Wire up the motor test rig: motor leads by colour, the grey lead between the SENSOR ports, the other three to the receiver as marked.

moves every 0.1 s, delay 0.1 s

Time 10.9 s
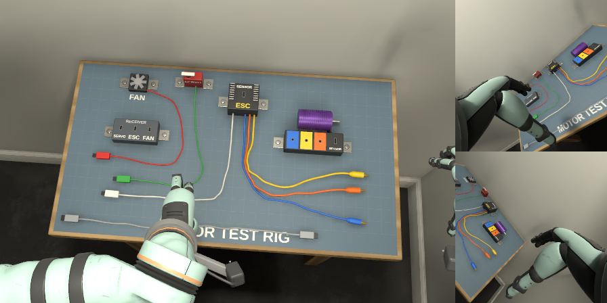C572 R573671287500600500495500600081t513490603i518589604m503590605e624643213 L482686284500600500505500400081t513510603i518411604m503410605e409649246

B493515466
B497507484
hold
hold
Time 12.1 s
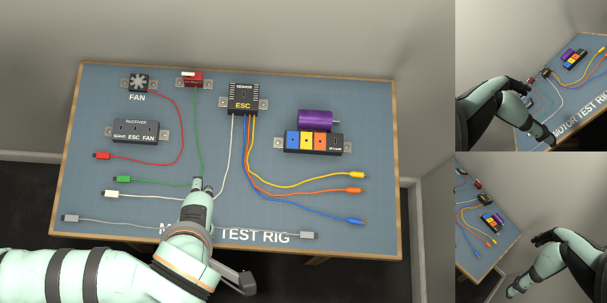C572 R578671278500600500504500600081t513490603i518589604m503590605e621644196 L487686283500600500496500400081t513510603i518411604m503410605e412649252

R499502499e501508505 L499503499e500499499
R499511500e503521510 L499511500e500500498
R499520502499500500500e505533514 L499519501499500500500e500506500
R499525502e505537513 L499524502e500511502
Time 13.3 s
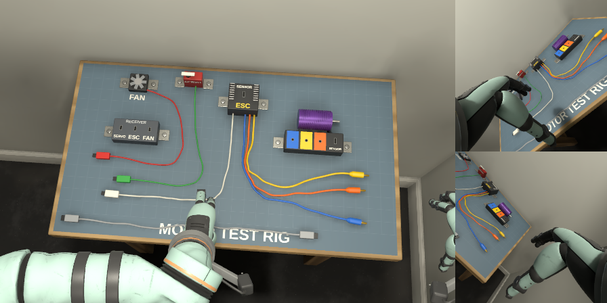C572 R578694279500600499504501600081t513490603i518589604m503590605e625678206 L487709284500600499496499400081t513510603i518411604m503410605e411660253

Le501498498
hold
hold
hold
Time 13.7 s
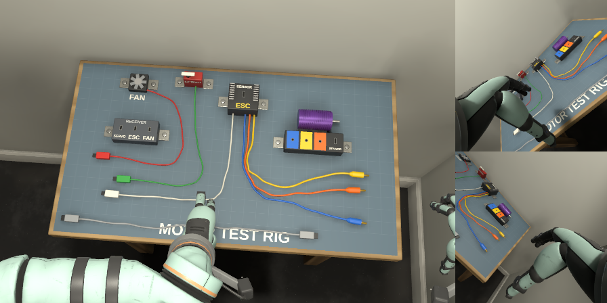C572 R578693278500600500504500600081t513490603i518589604m503590605e626681206 L487708282500600500496500400081t513510603i518411604m503410605e411659252

hold
Ri499500500m500489500
Ri497500500m500467492
Ri496500500m501452473
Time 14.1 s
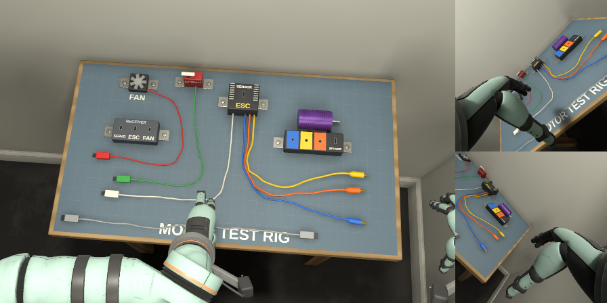C572 R578694278500600500504500600081t513490603i517589604m503584605e626681207 L487708283500600500496500400081t513510603i518411604m503410605e411659252

Ri496500500m502459461
Rm502478465
hold
hold
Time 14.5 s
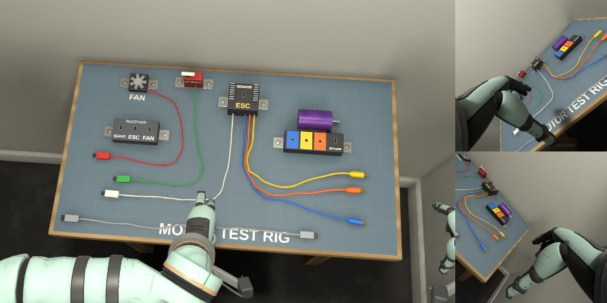C572 R578694278500600500504500600061t513490603i513588604m505538567e626681207 L487708283500600500496500400081t513510603i518411604m503410605e411659252

hold
R494504502499501493500t500504501i500495501
R489511505498503487500t500508500i500490497m500500499
R484518509499503486500t500511496i500488492
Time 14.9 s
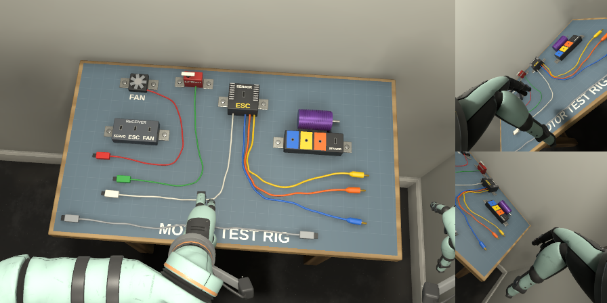C572 R577696279507600499505501600057t513491604i513584605m505537563e625681209 L487708283500600500496500400081t513510603i518411604m503410605e411659252

R481524512499503486500t500513490i500491489
R479529513498503485500t500513487i500491488e483498539
R477533514498503485500t500511490i500490493e479493538
R477535514499503486500t501511494i501489496e474489536
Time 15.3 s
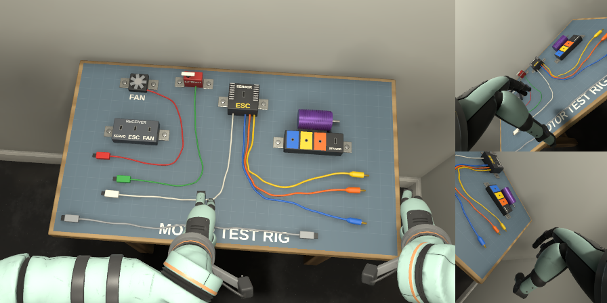C572 R570708285528596495510502599034t513507594i513570594m505537562e620680225 L487708283500600500496500400081t513510603i518411604m503410605e411659252

R478536513499502486500t501510498i501491499e470488535
R480537512499502485500t501506499e466488535
R482537512498503486500i500496500e460487534
R485534509498503486500e460488530
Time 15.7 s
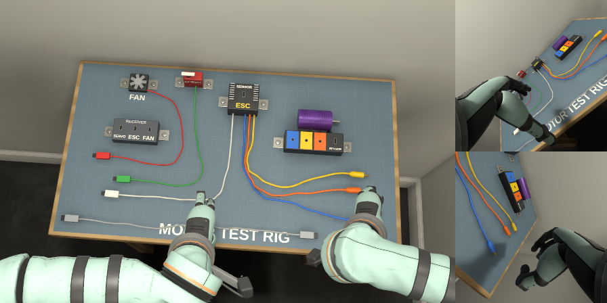C572 R561724291549587491515502599018t514517591i514560592m505537562e607675240 L487708283500600500496500400081t513510603i518411604m503410605e411659252

R489529506499502486500e459493527
R493522503499502486500t500502500i500499500e461492521
R497515500499503487500t500501500e464493516
R499507499499502492500t500505498i501493497m500500499
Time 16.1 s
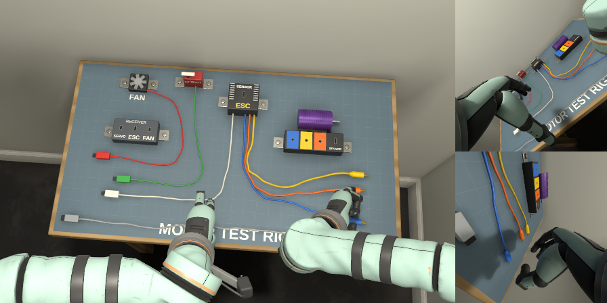C572 R558736294566574487519500598016t514519591i514558592m505537562e589669252 L487708283500600500496500400081t513510603i518411604m503410605e411659252

Rt500501500i500500499m500499500
Rt500501500i500501500
Rm500500501
hold
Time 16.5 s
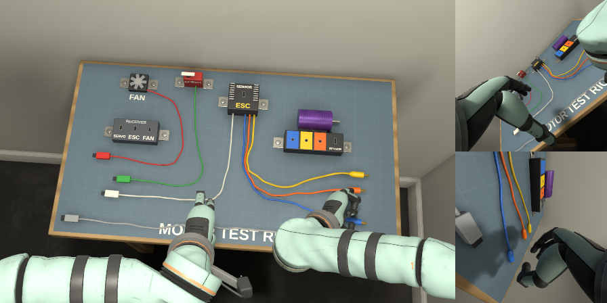C572 R558737294569570485521500598013t514521590i514557591m505536562e583668254 L487708283500600500496500400081t513510603i518411604m503410605e411660252

hold
R499498499
hold
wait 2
R502503498
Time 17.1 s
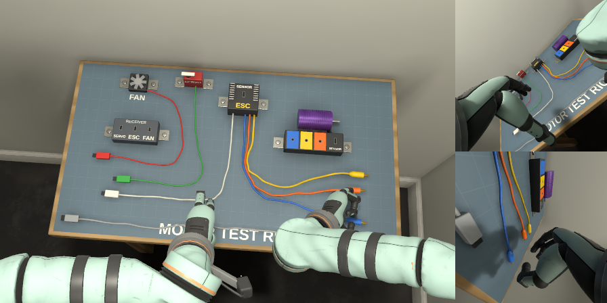C572 R557737294569571485520500598014t514521590i514558591m505537563e583668254 L487708283500600500496500400081t513510603i518411604m503410605e411660252

R505509498e500503502
R506511498e498504503
R504511498e499503503
R503511498e498505504
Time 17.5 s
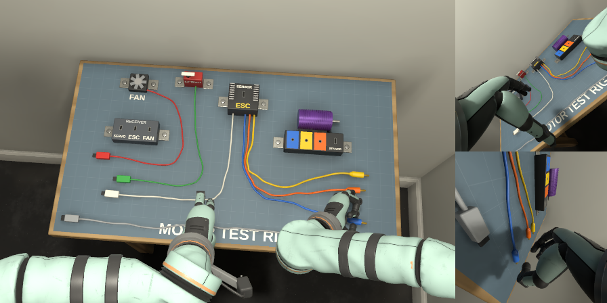C572 R559741293569570485520500598014t514521590i514558591m505537563e583669254 L487708283500600500496500400081t513510603i518411604m503410605e411659252

R502511498e499505504
R501509499e497504504
R500505499e496502503
R500501499e498502502
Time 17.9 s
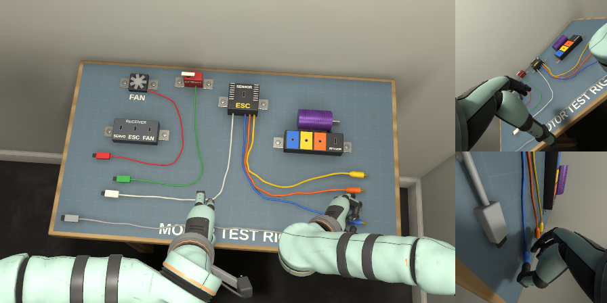C572 R560746293569571485520500598014t514521590i514558591m505537563e582670255 L487708283500600500496500400081t513510603i518411604m503410605e411659252

R500499499e499501501
Rt500502500i500498500
Rt500505500i500495500
hold
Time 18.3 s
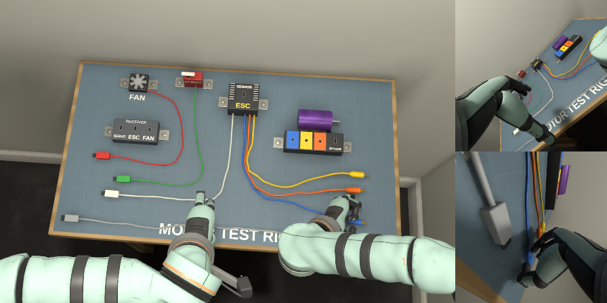C572 R560747293569571485520500598013t514521590i514557591m505537563e582670255 L487708283500600500496500400081t513510603i518411604m503410605e411659252

Ri500495500
Ri501495500
Rt500501500i500495500
Rt500502500i500495500
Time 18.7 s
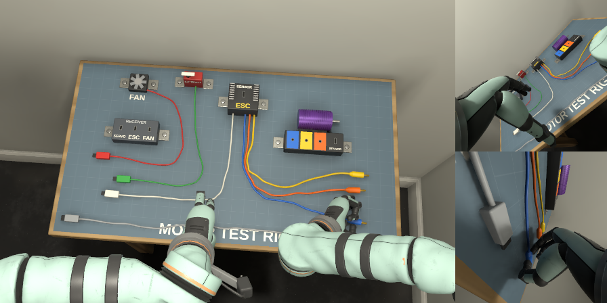C572 R560747293569571485520500598006t514526590i515552591m505537563e582670255 L487708283500600500496500400081t513510603i518411604m503410605e411659252

Rt500503500i500495500
Ri500499500
Rt501501499i501498499m500500499
Rt501504498i501495497m500500497
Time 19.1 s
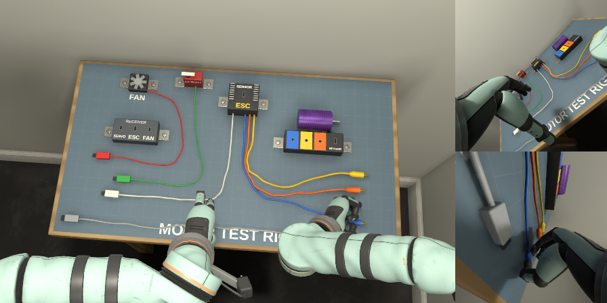C572 R560747293569571485520500598003t514527591i515548592m505537563e582670255 L487708283500600500496500400081t513510603i518411604m503410605e411659252

Rt501506496i501493495
Rt501506497i501493496m500500497
Rt501508497i502492496m500500497
hold
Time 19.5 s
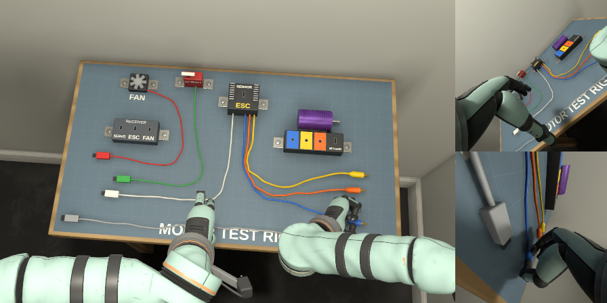C572 R560747293569571485520500598002t515527590i515547591m506537560e582670255 L487708283500600500496500400081t513510603i518411604m503410605e411659252

Rm500500497
hold
R500498499
R500492500m500500498
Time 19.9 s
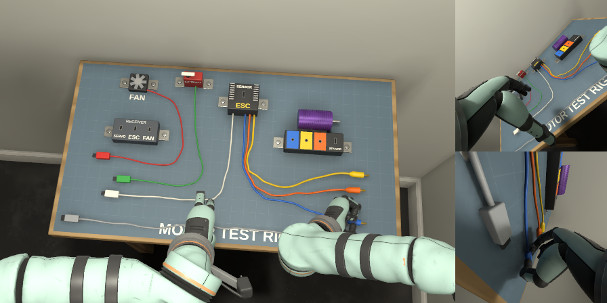C572 R560747293569571485520500598002t514528590i517547592m506537557e582670255 L487708283500600500496500400081t513510603i518411604m503410605e411659252

R499485501501500501500
R498480503502500508500
R497477505504500514500m500500498
R496478507505500516500
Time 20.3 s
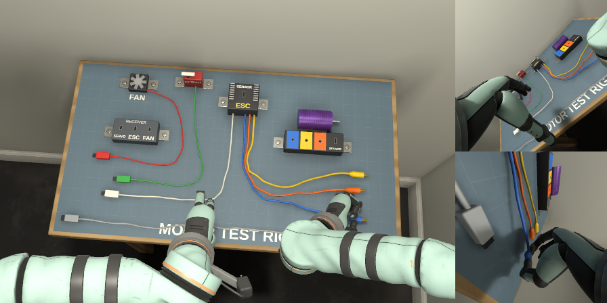C572 R560742294565574486520500598002t514528590i517547592m506537555e585667253 L487708283500600500496500400081t513510603i518411604m503410605e411659252

R495480510504501517500
R494482512504501518500
R493484514505500517500
R492486514505500517500
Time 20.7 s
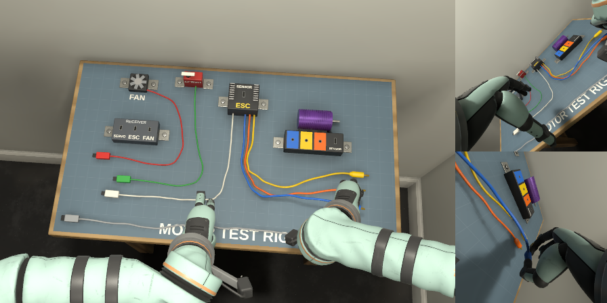C572 R557734299544590491522499598002t514528590i517547592m506537553e595668247 L487708283500600500496500400081t513510603i518411604m503410605e411659252

R491487515505501517500
R491489515505501517500
R491490516505501518500
R491492516505500518500
